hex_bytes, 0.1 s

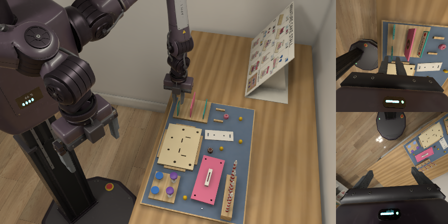R -176 594 402, 0 100 0, 70 0 72, 110. L 22 1004 918, 0 100 0, 97 0 -25, 20. Base. Camera 1114, -2 76 65, 100 2 0

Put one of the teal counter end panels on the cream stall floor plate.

80080080080080080000080A7F9845800800800D05800800800
